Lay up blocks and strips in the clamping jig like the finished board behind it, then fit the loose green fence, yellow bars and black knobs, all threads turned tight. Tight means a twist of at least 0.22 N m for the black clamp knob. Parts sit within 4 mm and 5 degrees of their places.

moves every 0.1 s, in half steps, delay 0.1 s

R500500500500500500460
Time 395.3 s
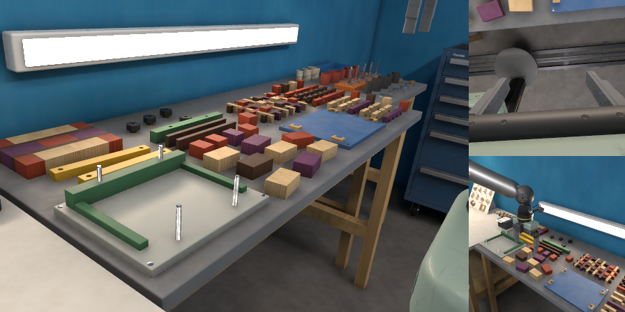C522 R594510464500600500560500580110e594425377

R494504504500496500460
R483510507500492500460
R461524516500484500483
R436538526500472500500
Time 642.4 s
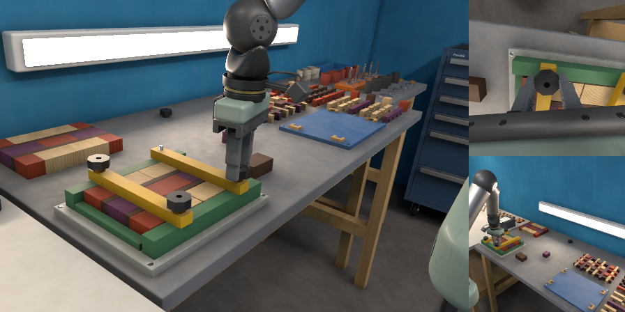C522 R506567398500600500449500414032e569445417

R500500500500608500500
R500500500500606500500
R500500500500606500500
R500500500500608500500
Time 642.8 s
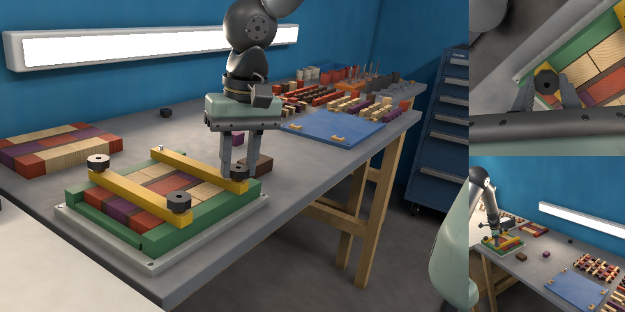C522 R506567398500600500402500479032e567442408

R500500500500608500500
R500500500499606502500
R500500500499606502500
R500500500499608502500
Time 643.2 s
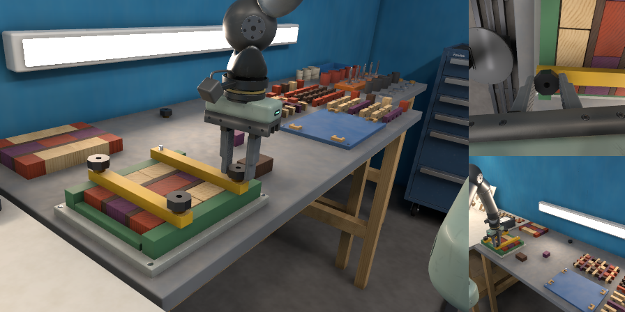C522 R506567398500600500418500558032e566440401

R500500500499606502500
R500500500499606502500
R500500500500606500500
R500500500500606500500
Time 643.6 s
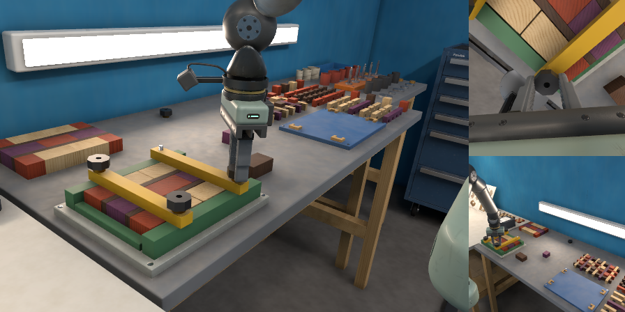C522 R506567398500600500487500599032e564439393

R500500500502608501500
R500500500502606501500
R500500500502606501500
R500500500502604501500
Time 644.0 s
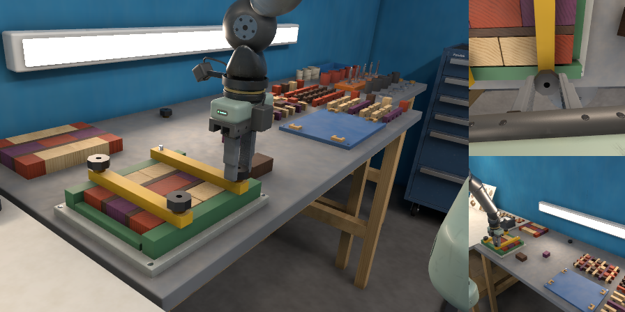C522 R506567398500600500564500577032e563439386

R500500500502592501500e493502463
R500500500500578500500
R500500500502562501500
R500500500500548500500
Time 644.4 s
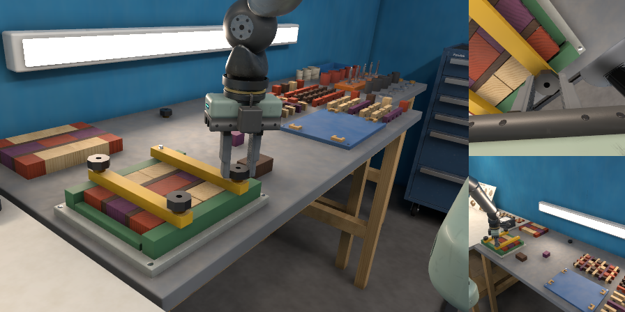C522 R506567398500600500598500522032e562439380

R500500500500528500500
hold
hold
hold
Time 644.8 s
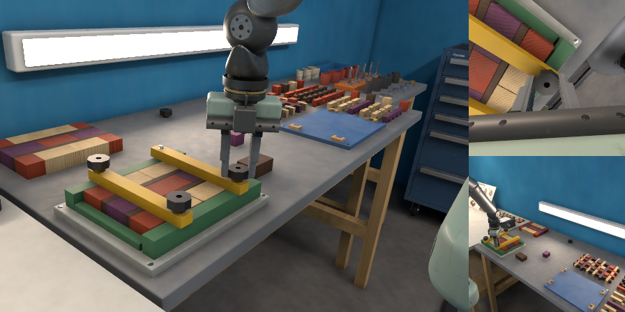C522 R506567398500600500600500505032e561439378

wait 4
R500502500500530500500
R500502500500562500500
R500502500500574500500
R500502500500570500500
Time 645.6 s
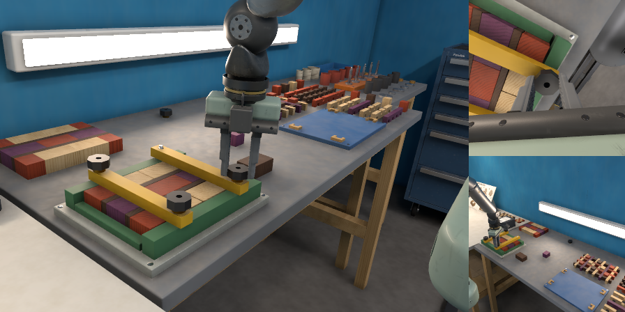C522 R506567398500600500599500483032e561440376

R500502500500544500500
R500502500501518498500
hold
hold
